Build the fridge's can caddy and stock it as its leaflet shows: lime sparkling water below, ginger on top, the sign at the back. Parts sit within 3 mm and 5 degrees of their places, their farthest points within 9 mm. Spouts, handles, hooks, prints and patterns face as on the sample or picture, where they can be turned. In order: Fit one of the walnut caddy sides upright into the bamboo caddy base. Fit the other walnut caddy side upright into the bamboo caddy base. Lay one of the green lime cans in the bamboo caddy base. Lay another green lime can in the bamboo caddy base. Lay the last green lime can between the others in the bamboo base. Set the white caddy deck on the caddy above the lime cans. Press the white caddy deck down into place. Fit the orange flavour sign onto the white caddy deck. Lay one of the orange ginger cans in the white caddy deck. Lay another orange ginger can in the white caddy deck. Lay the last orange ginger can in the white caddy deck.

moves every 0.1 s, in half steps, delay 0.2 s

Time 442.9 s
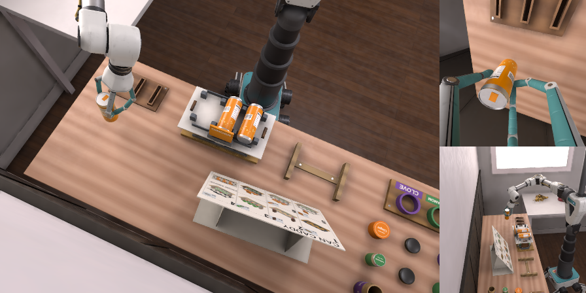C569 R431717360468592479577512437031t500446700i505503695m495503696e437629461

R541486508509456512500
R539486509509456512500
R539486509509456512500
R538484511511458512500
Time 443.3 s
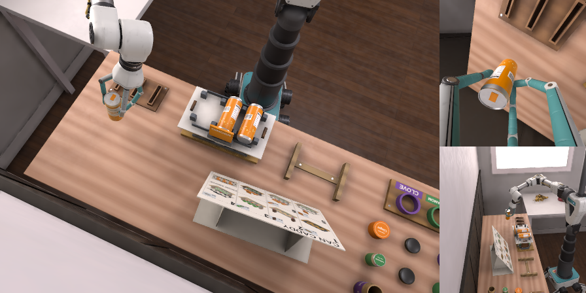C569 R439715361468592476591522463031t500446700i505503695m495503696e437629462

R538484511511458512500
R535484510509458510500
R535486510509456510500
R535486510509456510500
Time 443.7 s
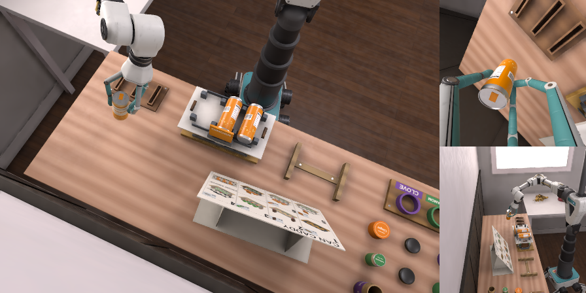C569 R445713363469591473595529489031t500446700i505503695m495503696e437629464

R535484510509456512500
R533484508509456512500
R533484508509458512500
R531484509509458512500
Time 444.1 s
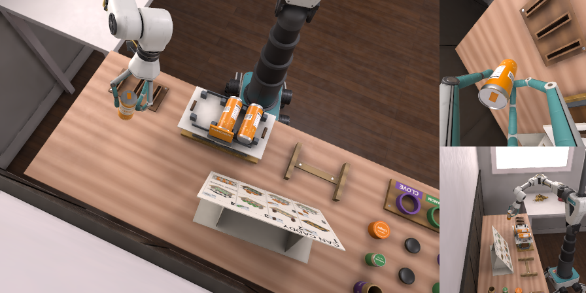C569 R450711364470591470593535513031t500446700i505503695m495503696e437628465

R531484509509458512500
R531484509509456510500
R531482509511456510500
R529482509511456512500
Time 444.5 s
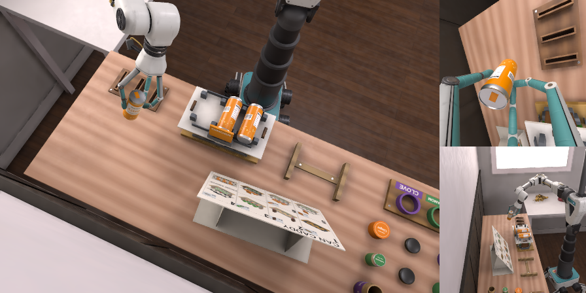C569 R455709365472590468584539538031t500446700i505503695m495503696e437628467

R529482507509456512500
R529482507509456512500
R528482505509458510500
R526482506509458510500
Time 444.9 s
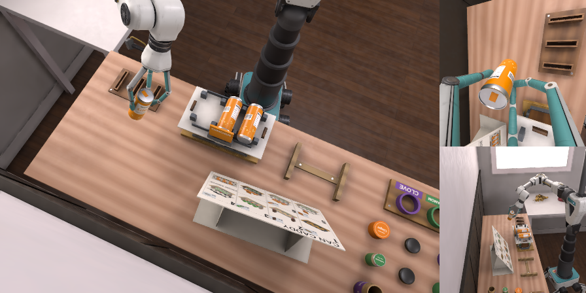C569 R460707366475591466567541561031t500446700i505503695m495503696e437628468

R526482504509458510500
R526482504509456512500
R526480504509456512500
R525480502509456512500
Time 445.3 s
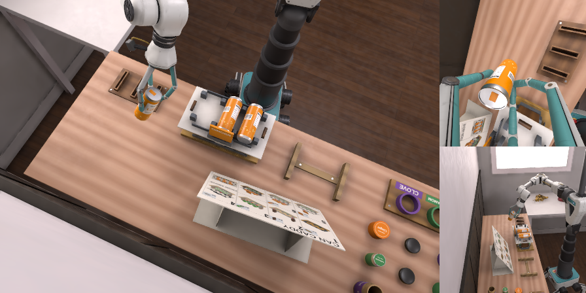C569 R464705366478591466547541579031t500446700i505503695m495503696e437628468

R525480502509456510500
R525480502509456510500
R525480500507458511500
R525480500507458513500
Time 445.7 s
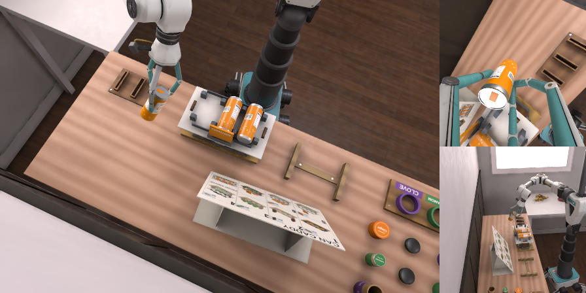C569 R469702366482592466518537591031t500446700i505503695m495503696e437627467

R526480498509458512500
R526480498509456512500
R524478498509456510500
R524478498509456510500
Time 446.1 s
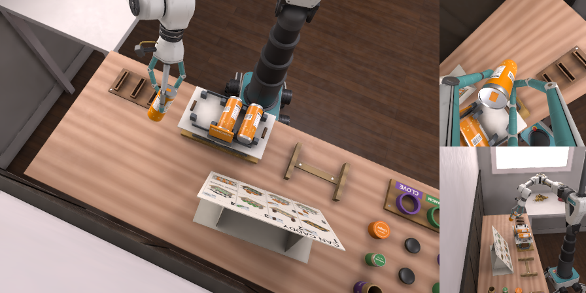C569 R472699366484593466495533594031t500446700i505503695m495503696e437627465

R524478496509456510500
R527480493509458510500
R527480493509458510500
R525480494509458512500
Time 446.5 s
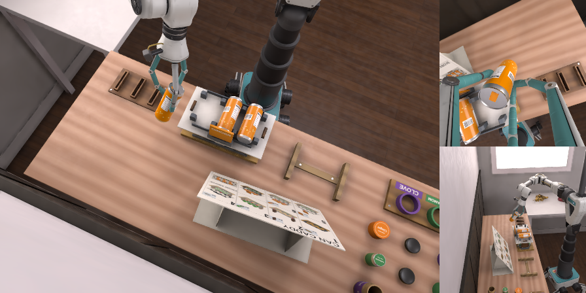C569 R477696365487594468464526590031t500446700i505503695m495503696e437627461

R525478494509456512500
R527478491509456512500
R529478491509456510500
R529478491509458510500
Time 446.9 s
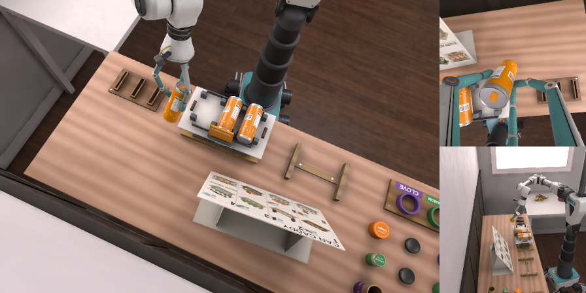C569 R480693364488595470444519580031t500446700i505503695m495503696e437627456

R529478491509458510500
R531478490509458510500
R536476489509458510500
R541478490509458510500
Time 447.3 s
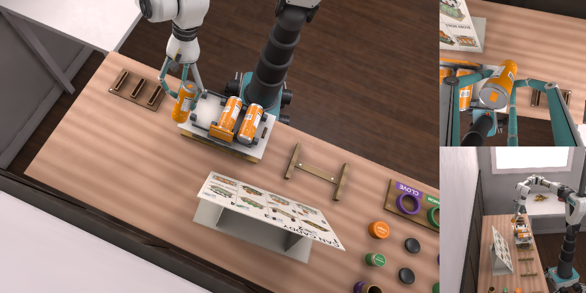C569 R485690362490596473424510564031t500446700i505503695m495503696e438626450

R551482489506462509500
R555490490506468509500
R548504492503478505500
R532516496
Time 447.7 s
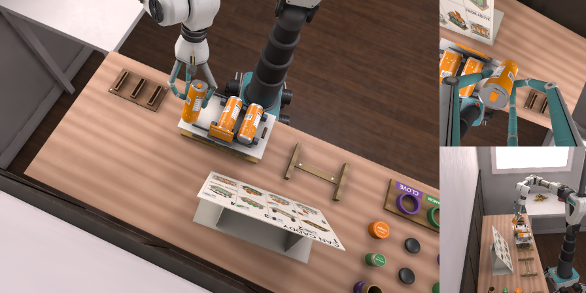C569 R492688360491596475410503544031t500446700i505503695m495503696e439626441

R516516500
R507508502
R502500501500500500500
hold
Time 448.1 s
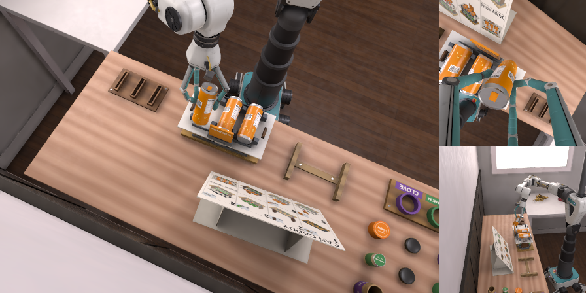C569 R497690359491597476407500537031t500446700i505503695m495503696e440626437

R502496501
R503498503
R505506505500504498500
R508518506499508494500
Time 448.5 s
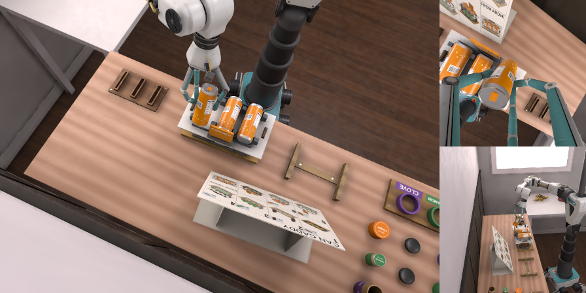C569 R497691359491597476407500537031t500446700i505503695m495503696e440626437

R509530510497510495500
R509538512497508495500
R508540515
R508538516503502497500
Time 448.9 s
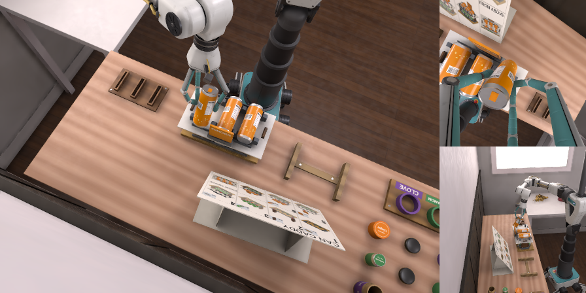C569 R498695360492597476409503541031t500446700i505503695m495503696e440628439

R511532526511498493500
R515528535517496487500
R514526540523494484500
R514528540523494484500
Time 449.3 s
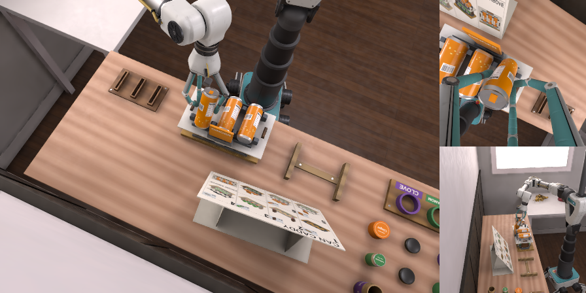C569 R499702363494598479409504542031t500446700i505503695m495503696e440630440

R511524528520494489500
R508518516516496492500
R498506490
R490500468505498497500
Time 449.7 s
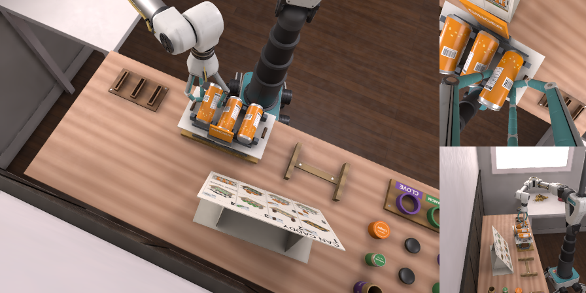C569 R501707370503600491408506539031t500446700i504502694m495503696e440632441

R489502466505498497500
R495512481509496496500
R500522498511496495500
R503526505509496496500
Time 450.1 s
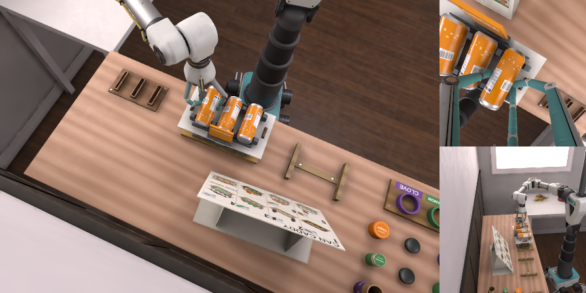C569 R500709366506600498408507538031t500446700i503502694m495503696e441633437

R504520507507498496500t500505499
R504508507t500507499
Rt500509499
Rt500512500
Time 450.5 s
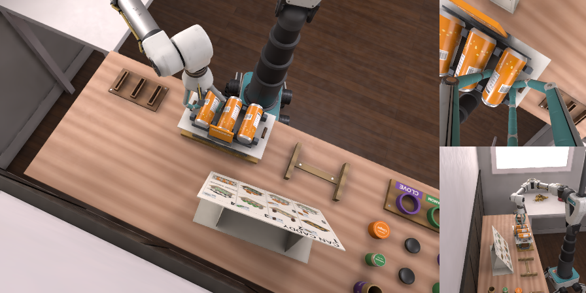C569 R500712367509600502407507536031t500445699i503502694m495502696e441635436

R505500503500500502500
hold
R503500503
Rt500503500i506503501m491506503
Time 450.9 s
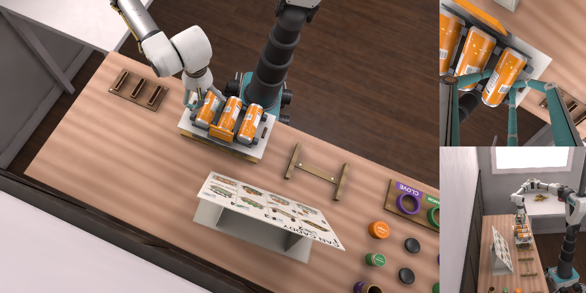C569 R500712367509600503407507537030t500445699i504502694m495503696e441635436

Rt500498500i505503500
Rt500494500i504502499m490505503
Rt500491500i505502499m492504502
Rt500495500i509504502m496502501
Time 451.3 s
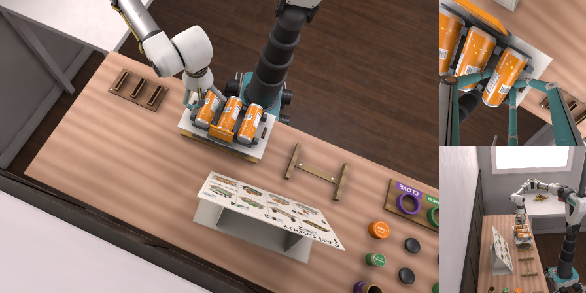C569 R500712367508600503407507537042t500443700i508505694m486508699e441635436

Rt500501500i507503503
Rt500504500i502501502
Ri500500502
hold
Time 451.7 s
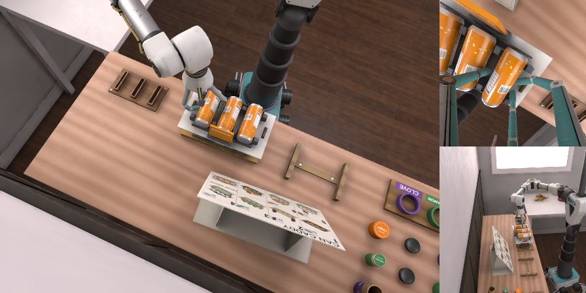C569 R500712367508600503407507537053t500440700i516509696m483510700e441635436

Ri501501502
Ri502501502
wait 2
R502480501
R502460501
R503432503498500500500e498476507
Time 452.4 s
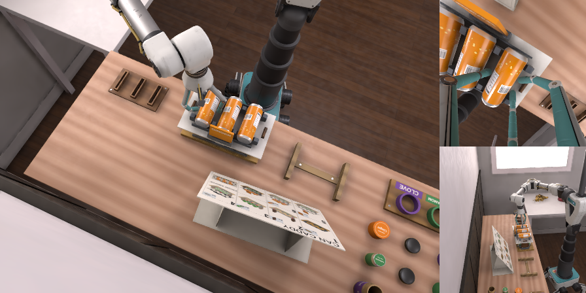C569 R500712367508600503407507536053t500441700i517510699m483510700e441635436

R505410505496500501500e496468509
R509396510487500507500e496462516
R512392516479500514500
R514398523470502520500
